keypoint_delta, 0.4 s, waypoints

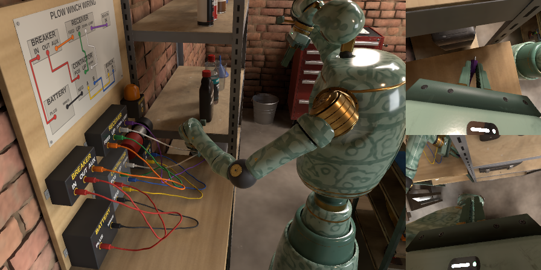R 310 376 1200, -34 94 2, 6 0 100, 6. L 12 759 1135, 28 85 44, 84 0 -55, 14. Base. Camera 794, 0 50 87, 100 0 0

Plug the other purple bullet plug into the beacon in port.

R500500500500500495500500504 L513429486432495543449495510
